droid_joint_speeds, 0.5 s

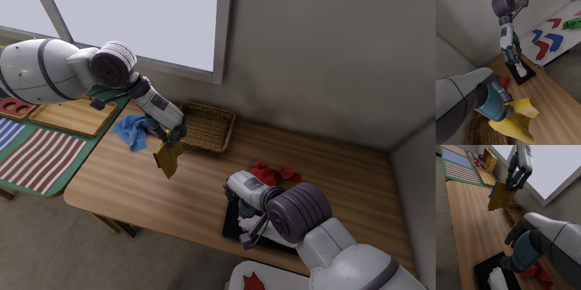R joints 114 69 -88 125 84 -51 3, 611 -194 193, 0 0 -100, 59 81 0, 31, tips 21 32 153, 30 84 155, 6 84 155. L joints 107 48 -73 110 97 -66 -20, 671 71 245, 0 1 -100, -21 98 1, 0, tips 21 -46 153, 31 -63 155, 6 -60 154. Torso joints 410. Base. Camera 377 -207 777, 54 22 -81, 46 -89 7

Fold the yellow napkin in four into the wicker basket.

[0.00, 0.02, 0.00, 0.03, -0.01, 0.00, 0.01, 0.74, 0.000, 0.000, 0.000, 0.000, 0.000, 0.000, 0.000, 0.000, 0.000, 0.01, 0.01, 0.00, 0.04, -0.02, 0.01, 0.03, 1.00, 0.000, 0.000, 0.000, 0.000, 0.000, 0.000, 0.000, 0.000, 0.000, 0.000, 0.132, 0.029, -0.003]
